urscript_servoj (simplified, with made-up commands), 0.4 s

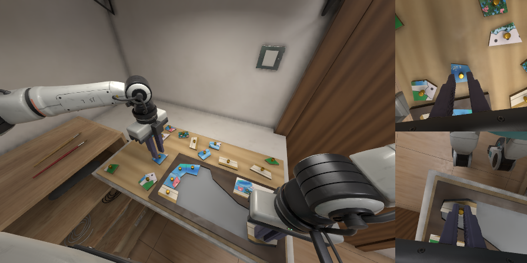R joints 133 23 -130 140 -75 50 100, 264 -120 52, 0 -1 -100, 5 100 -1, 11. L joints 93 55 -94 109 -89 88 -50, 437 253 57, 0 0 -100, 97 -25 0, 24. Torso joints 350. Base. Camera 151 20 466, 72 18 -67, 24 -97 0
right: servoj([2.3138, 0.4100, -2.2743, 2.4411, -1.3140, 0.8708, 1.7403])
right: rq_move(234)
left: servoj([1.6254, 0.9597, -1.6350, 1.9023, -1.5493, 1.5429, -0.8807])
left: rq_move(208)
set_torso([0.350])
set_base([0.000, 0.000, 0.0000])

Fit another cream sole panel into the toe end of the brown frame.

right: servoj([2.2988, 0.4059, -2.2895, 2.4477, -1.3477, 0.8501, 1.7612])
right: rq_move(255)
left: servoj([1.5950, 0.9587, -1.6474, 1.9018, -1.5780, 1.5133, -0.8790])
set_base([0.000, 0.000, -0.0001])
